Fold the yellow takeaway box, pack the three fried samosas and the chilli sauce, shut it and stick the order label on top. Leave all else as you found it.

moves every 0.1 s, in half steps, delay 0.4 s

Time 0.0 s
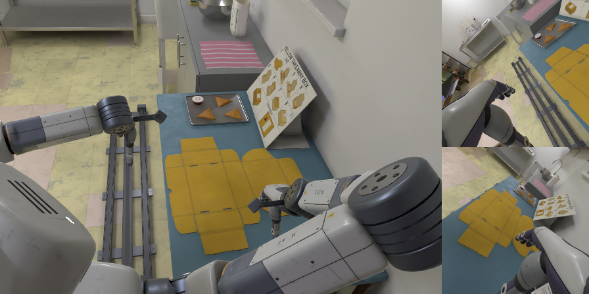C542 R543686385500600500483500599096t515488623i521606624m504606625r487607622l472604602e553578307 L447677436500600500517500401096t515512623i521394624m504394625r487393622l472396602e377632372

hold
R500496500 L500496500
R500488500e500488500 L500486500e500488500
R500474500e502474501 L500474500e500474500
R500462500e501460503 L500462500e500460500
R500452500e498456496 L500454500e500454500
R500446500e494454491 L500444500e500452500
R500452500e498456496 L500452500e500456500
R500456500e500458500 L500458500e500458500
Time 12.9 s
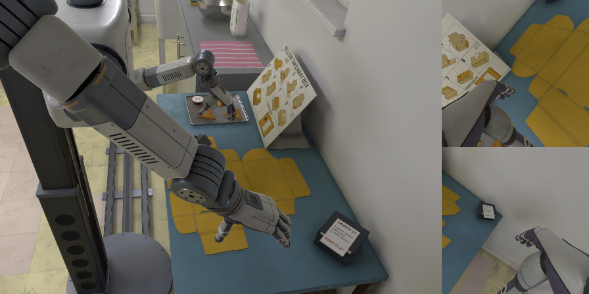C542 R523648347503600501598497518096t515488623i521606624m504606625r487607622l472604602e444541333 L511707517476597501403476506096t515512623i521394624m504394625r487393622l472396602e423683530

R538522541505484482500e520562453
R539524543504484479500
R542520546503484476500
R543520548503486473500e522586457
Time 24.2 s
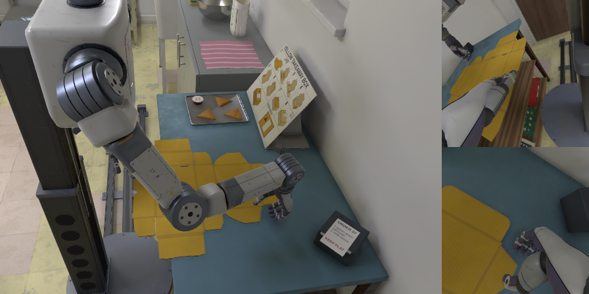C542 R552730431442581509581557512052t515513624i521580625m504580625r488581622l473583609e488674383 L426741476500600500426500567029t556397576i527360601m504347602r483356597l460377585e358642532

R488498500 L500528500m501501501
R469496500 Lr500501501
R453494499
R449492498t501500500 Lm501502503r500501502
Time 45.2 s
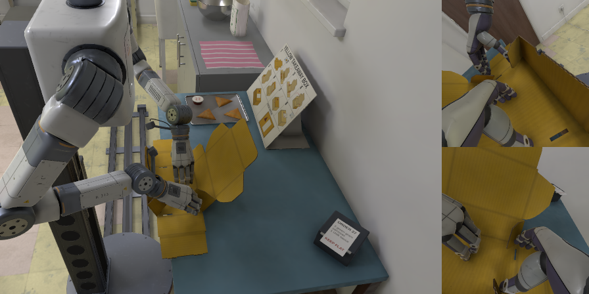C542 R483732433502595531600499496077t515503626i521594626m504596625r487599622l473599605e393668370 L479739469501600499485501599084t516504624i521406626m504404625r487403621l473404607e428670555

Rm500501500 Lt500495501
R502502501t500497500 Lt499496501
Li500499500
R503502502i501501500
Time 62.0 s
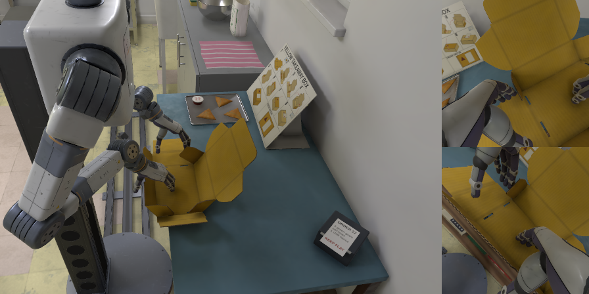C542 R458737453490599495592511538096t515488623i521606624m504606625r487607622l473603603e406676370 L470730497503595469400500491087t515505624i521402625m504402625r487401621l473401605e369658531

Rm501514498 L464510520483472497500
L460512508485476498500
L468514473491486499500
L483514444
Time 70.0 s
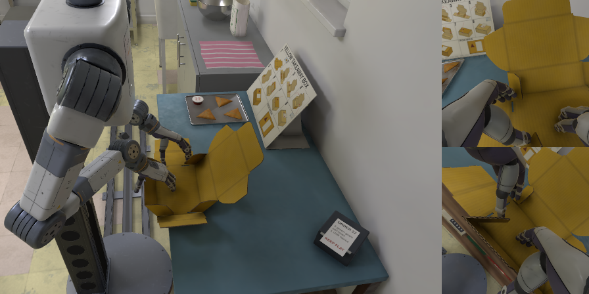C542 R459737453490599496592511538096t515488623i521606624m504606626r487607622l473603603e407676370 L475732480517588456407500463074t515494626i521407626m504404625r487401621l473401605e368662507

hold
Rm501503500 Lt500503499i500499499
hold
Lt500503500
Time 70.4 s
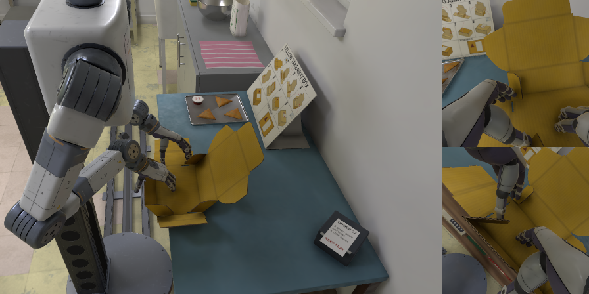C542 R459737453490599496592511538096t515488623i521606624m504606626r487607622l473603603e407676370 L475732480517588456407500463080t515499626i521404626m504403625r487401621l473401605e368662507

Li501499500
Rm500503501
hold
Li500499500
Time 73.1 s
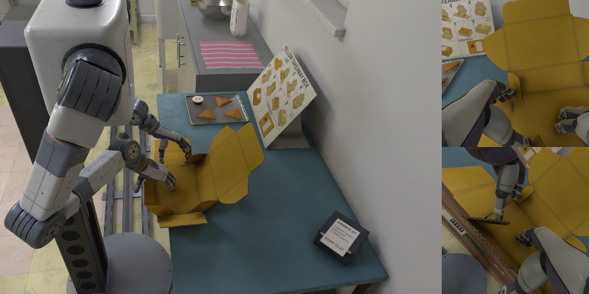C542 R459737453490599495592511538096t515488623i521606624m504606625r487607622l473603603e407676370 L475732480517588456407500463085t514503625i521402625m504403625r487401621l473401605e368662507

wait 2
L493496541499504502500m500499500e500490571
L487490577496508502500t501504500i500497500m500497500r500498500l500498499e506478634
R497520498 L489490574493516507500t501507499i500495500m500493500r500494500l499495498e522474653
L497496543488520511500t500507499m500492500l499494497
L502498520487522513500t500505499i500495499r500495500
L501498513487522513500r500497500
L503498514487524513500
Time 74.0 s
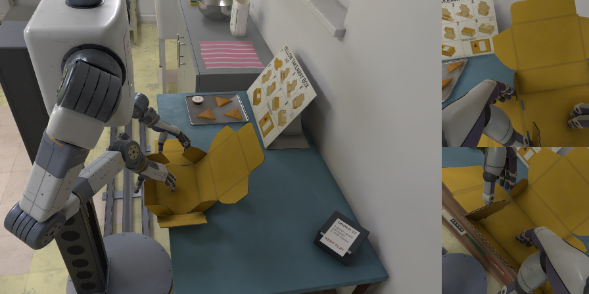C542 R459737453490599495592511538096t515488623i521606624m504607625r487607622l473603603e407676370 L473730491513587453405497469093t515507624i521399625m504399625r487399622l472399604e369659528

L503498514487526513500
L503500514486526515500
L503500514484526514500
L502500515484524514500
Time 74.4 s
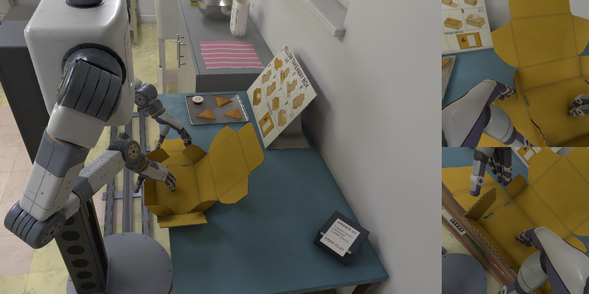C542 R459737453490599496592511538096t515488623i521606624m504607625r487607622l473603603e407676370 L472729494496583444402486485096t515512623i521395625m504394625r487393621l471395602e382654553

L502500515487524513500
L501500517487524513500
L499500521485524512500
L496500526482526510500
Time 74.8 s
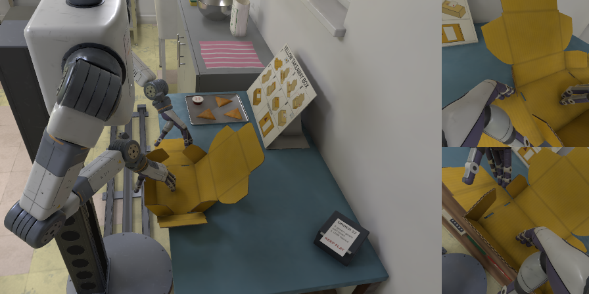C542 R459737453490599495592511538096t515488623i521606624m504607625r487607622l473603603e406676370 L471729496478576438403476506096t515512623i521395625m504394625r487393621l471395602e403646572

L495500527477528509500
L494498529475528506500
L492498531476526504500
Rm501502501 L491500532477524502500
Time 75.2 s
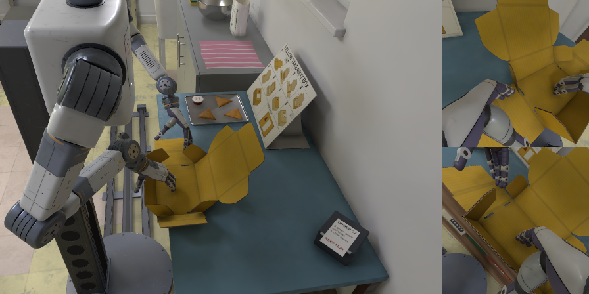C542 R459737453490599495592511538096t515488623i521606624m504607625r487607622l473603603e406676370 L470729501460567437408469525096t515512623i521395625m504394625r487393621l471395602e415641578

L492502531478522498500
L494504529479516492500
L495504527484508485500
L496506526487502480500
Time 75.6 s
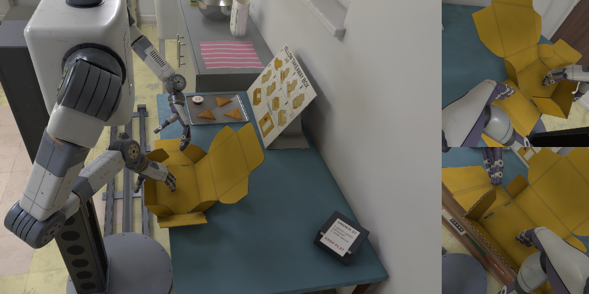C542 R459737453490599495592511538096t515488623i521606624m504607625r487607622l473603603e407676370 L467728507446555436416473547096t515512623i521395624m504394625r487393621l471395602e416645576

L498508522487498475500
L498510522488496471500
L497512524488494471500
L495512523489492469500
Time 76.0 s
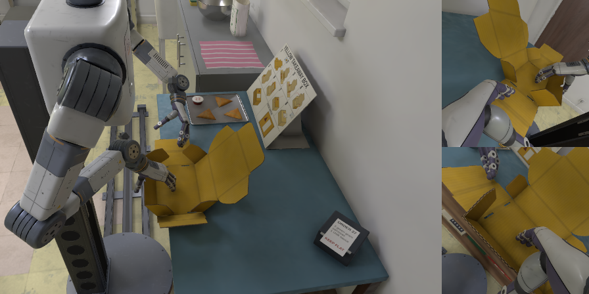C542 R459737453490599495592511538096t515488623i521606624m504607625r487607622l473603603e407676370 L466728513447552433418488556096t515512623i521395624m504394625r487393621l471395602e414648573

L496510521490490470500e477514483
Rm500502502 L498510518494488472500
L499510516496484476500
L500512512499482478500
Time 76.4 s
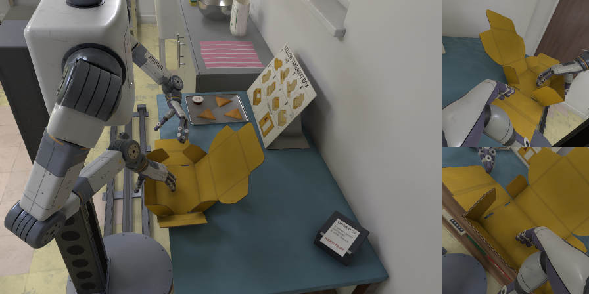C542 R459737453490599495592511538096t515488623i521606624m504607625r487607622l473603603e407676370 L466730517462556426415511552096t515512623i521395624m504394625r487393621l471395602e408652570

L498510511501480479500e453520466
L499510509503478481500e446524454
L497510508503476481500e446526447
L497510508503478483500e455524448
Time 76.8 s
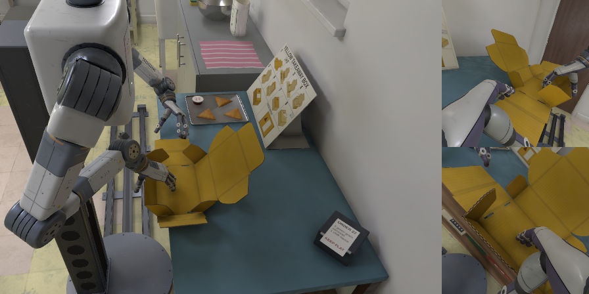C542 R459737453490599496592511538096t515488623i521606624m504606625r487607622l473603603e407676370 L466732520478558422414527544096t515512623i521395624m504394625r487393621l471395602e404653567

Rm501502501 L498512506502480485500
L501520503501482484500
L498530499500484481500
L501524498501490487500
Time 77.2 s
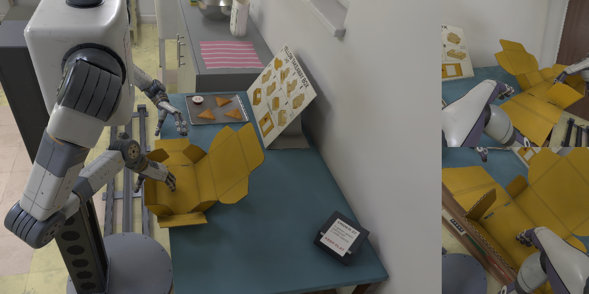C542 R459737453490599496592511538096t515488623i521606624m504606626r487607622l473603603e407676370 L466734522502562421413540529096t515512623i521395624m504394625r487393621l471395602e392659556

L501512498500496496500
hold
hold
hold
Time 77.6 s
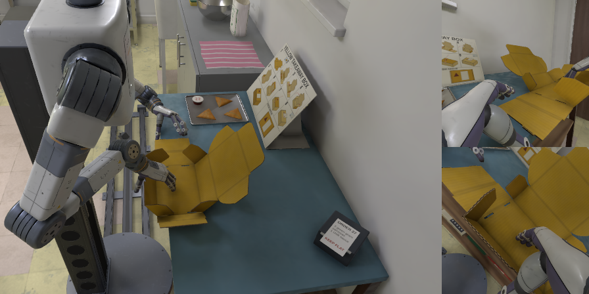C542 R459737453490599496592511538096t515488623i521606624m504606625r487607622l473603603e407676370 L466739522518561423416550520096t515512623i521395624m504394625r487393621l471395602e389664547

R497520493495494511500 L505500489
R500520493494488513500 L508500477
R501518491494486513500 L507496474
R502518489494486513500 L507488478
R502518489494486513500 L507472485496500502500
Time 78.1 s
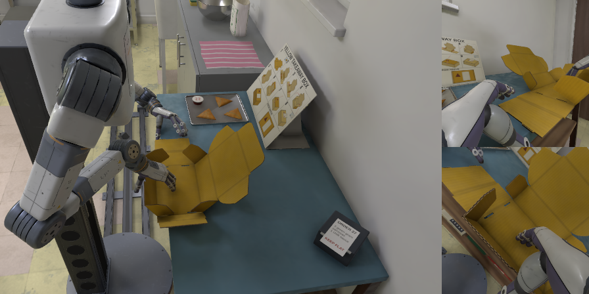C542 R459737453490599495592511538096t515488623i521606624m504606625r487607622l473603603e407676370 L466739522518561423416550520096t515512623i521395624m504394625r487393621l471395602e389664547

R501518491493484515500m501504500 L511458490490500508500
R501518491493484515500 L521450489485498516500e491484514
R500518488494486513500 L533452485482496524500t501497501e498488515
R502518489494486513500m502505501 L542460482481496530500t501496502
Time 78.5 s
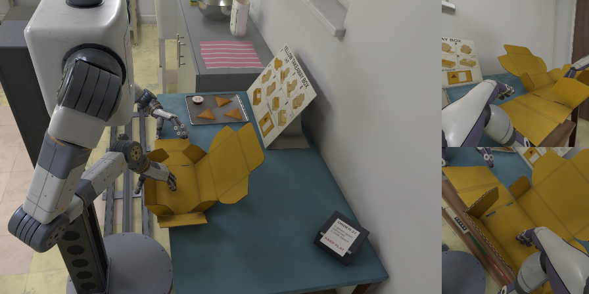C542 R460737452489599493588513547096t515488623i521606624m504605626r487607622l473603603e410677367 L467737517518561423415550520096t515513623i521395624m504394625r487393621l471395602e387663546

R502518489493486512500 L544472483486496534500t502496502
R501518491493484512500 L546480484490496534500
R501518491493484512500 L548488483493496538500t502497501
R501518491491486514500m502506501 L549498482493496538500
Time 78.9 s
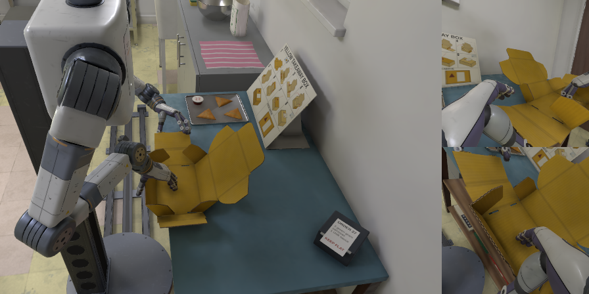C542 R461737450488599491582515555096t515488623i521606624m504606625r487607622l473603603e415678365 L471727514511555417409539514096t514514622i521395624m504394625r487393621l471395602e386660550

R501518491491486514500 L551504483495496537500
R502518489491484514500t500500499 L548508483495494537500
R500518488491484514500t500501499m502507501 L548510483495494537500
R499518490490484512500t500501500m502508501 L548512481495496537500e571492533
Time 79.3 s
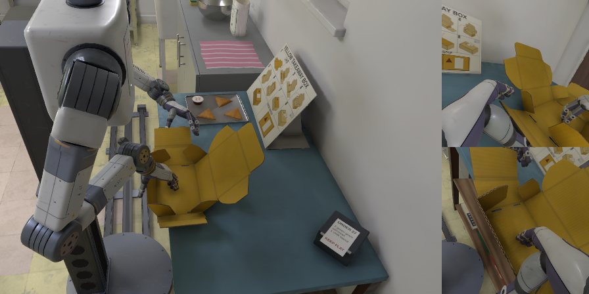C542 R461736449487598488576517562096t515488623i521606624m504605625r487607622l473603603e419678363 L480723510499550413402515510096t515512623i521395624m504394625r487393621l471395602e394657559

R499518490491484511500t500503501 L549510474495496537500
R499518490490486512500t500505501 L553502465495496537500
R499518490490486512500t500504501m502508500 L554496456496496536500
R501520491490484512500m502508500 L540492452498500525500
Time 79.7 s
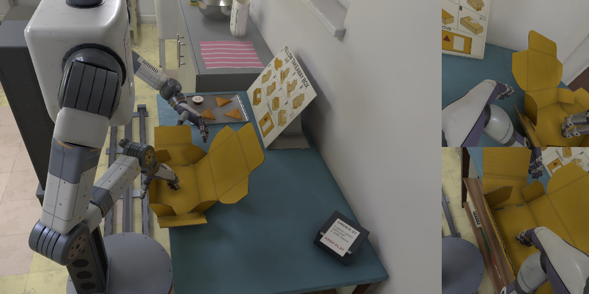C542 R463736448486598485569520569096t516488622i521606624m504605625r487607622l473603603e423679361 L489725506489545411401489507096t515512623i521395624m504394625r487393621l471395602e407656566

R502520489491482511500m502509500 L521490452500506512500
R502520489491482511500 L499490457501508503500t502498500
R500520488489482510500t498501500 L483490463500508500500
R502520489488482511500m502510499 L467494474499506497500
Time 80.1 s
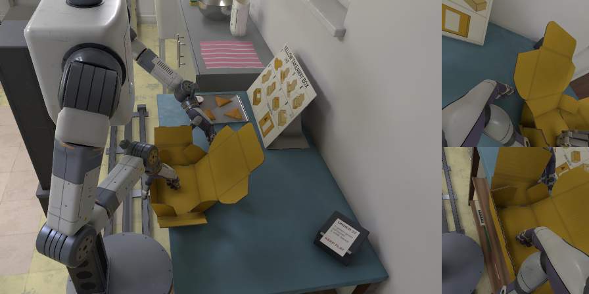C542 R463736447486597482562523575096t517492623i521606624m504605626r487607622l473603603e427679360 L499725498480538410407465506096t515512623i521395624m504394625r487393621l471395602e423656569

R500520488488482511500 L456496484499502494500t501500500i501499500
R500520488489482510500m502511499 L448498489500502493500
R500520488489482510500t498501500 L449498491500500493500t500499500e462486507
R502518489489482510500t497501500 L450498490498500492500
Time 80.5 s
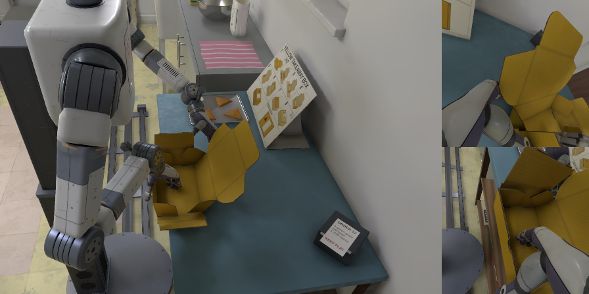C542 R465735446488597479553524581096t517492623i521606624m504605626r487607622l473603603e432680359 L498722490474537411408462511096t516510623i521395624m504394625r487393621l471395602e424656569

R502518489489484510500 L453498489498498492500t500498500
R499520490489490510500m503511499 L470498484499484490500
R498520492490494508500 L487500475499470490500i499500500
L497506472495464490500i499501500
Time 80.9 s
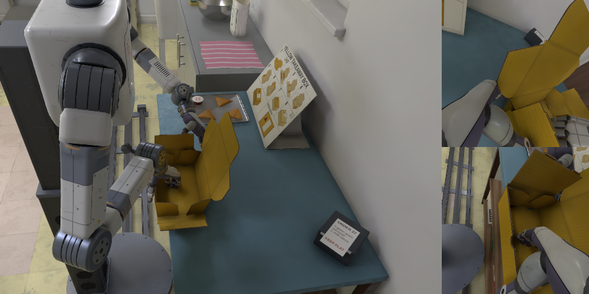C542 R466735446489596476544527586096t517493623i521606624m504606625r487607622l473603603e437680358 L488722488476538411406467512096t516509623i522394624m504394625r487393621l471395602e416653570

L501512472492464486500
Rt496500500 L503520473492468483500
R495520492 L505528477490470482500
L505532484490476482500t499497501
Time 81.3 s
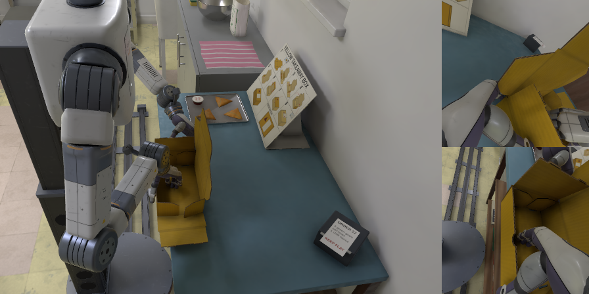C542 R466735445490596474539528588096t517493623i521606624m504606625r487607622l473603603e438680358 L483721484491539408403474499096t515508623i521393624m504393625r487393621l471395602e404656565

L504530490491482485500t497497501
Rm503511499 L503520495494490491500
Lt495497501
Li501502501
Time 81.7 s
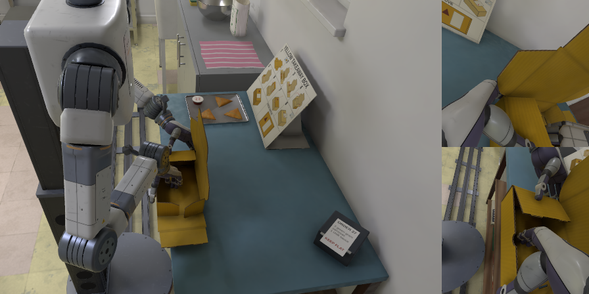C542 R466735445490596474539528588096t516493623i521606624m504606625r487607622l473603603e438680358 L485724480514532406403485480096t519510623i521394624m504393625r487393621l471395602e387667541

Lt493497500i501503501
L503506499501498498500t492497500i501504501
Li500505502
Lt492497500i500506502
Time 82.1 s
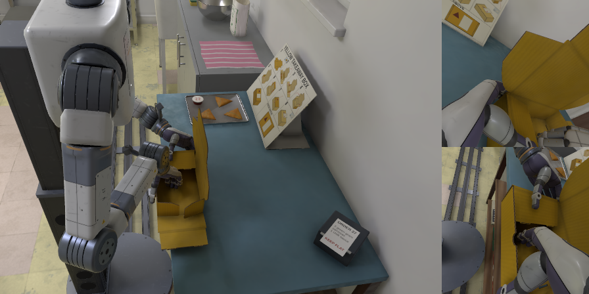C542 R466735445490596474539528588096t516493624i521606624m504606625r487607622l473603603e438680358 L485727480521527406404489475096t520510623i520393624m504393625r487393621l471395602e385669534

hold
Rm504511499 L501504498t491496500
R497518493
R496508495490500508500 Lt491497500i501502500
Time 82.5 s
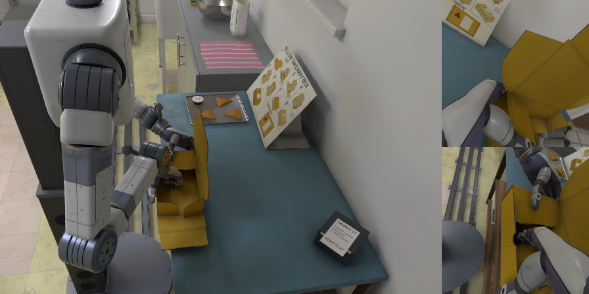C542 R466735445490596474539528588096t516493624i521606624m504606625r487607622l473603603e438680358 L485727480522527406404488474096t518510623i521396625m504393625r487393621l471395602e385669534

R493494496490504508500
R494472498493504507500 Lt491497500i501503501
R496448502t500497500m501505499 Li501504502
R499430502t502495500m498493501 Lt491496500i500505502
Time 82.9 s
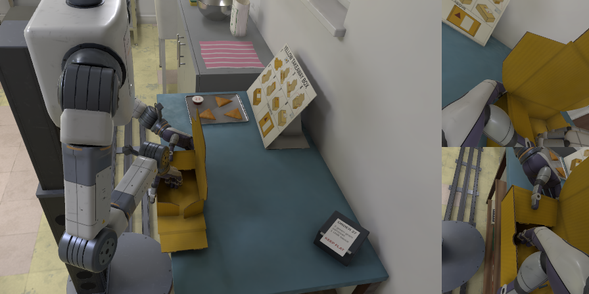C542 R466735445490596474539528588096t515493624i521606624m504607625r487607622l473603603e438680358 L485727480522527406404488474096t517509623i520400626m504393625r487393621l471395602e384669534

R500428500t502495500m497490501 Lt491496500i500503501
R501452498 Li500503500
Lt491496500i500502500
R500498500m499498500 Li500501500
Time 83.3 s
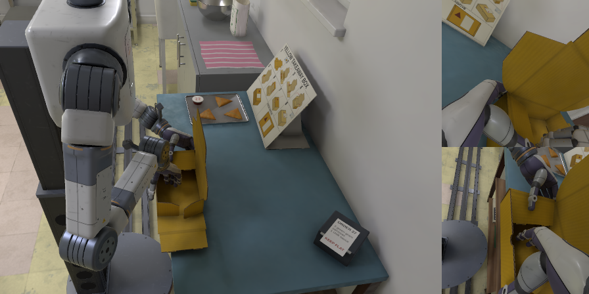C542 R465727445487595471541532586096t513492623i521606624m507617624r487607622l473603603e438681359 L485727479522527406404488474096t516510623i521400626m504393625r487393621l471395602e384669534

Li500499499
Li501498499
Li501497499
R500500500t500504501i500497501m500498500r500498500l500498501 Li501496499
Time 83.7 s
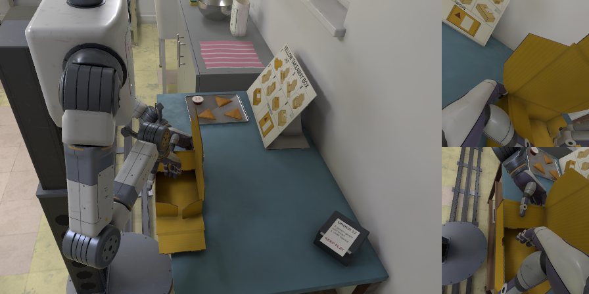C542 R465719444486595471540532586096t515488623i521606624m505607625r487607622l473603603e439681361 L486727479522527406404488474096t515511623i521400626m504393625r487393621l471395602e384669534

R507478493502490501500t500516501i500483501m500488500r500488500l500490505e523498491 Li500496499
R515448484504478500500t500516501m500488500l500490505e542492479 Lt491496500i500496499
R526450467508470498500t500513500i500487500m500488500r500489500l500489504
R533474452514466497500t500505500i500495500m500488500r500489500l500496502 Li501499499
R536492443517466499500t500503500i500498500m500499500r500490500l500495501
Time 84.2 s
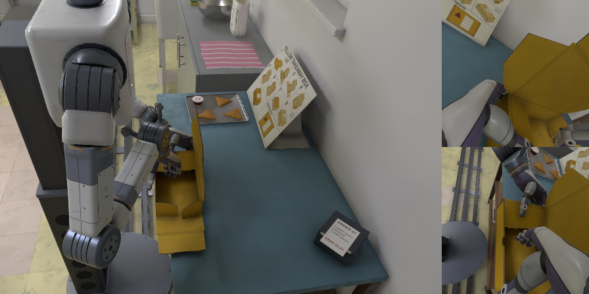C542 R465717444487595471538532587093t515493624i521601625m504603625r487603622l473599605e441681360 L485727479522527406404488474096t515510623i521396625m504393625r487393621l471395602e384669534

R538496439519466500500t500512500i500493500m500499500 Lt491496499
R540496440520466498500t500501500i500499500m500499500
R537496441520466498500t500509500i500495500m500494500 Lt494497499i500501500
R537496438520468498500t500497500i500501500 Lt496498500i500503501
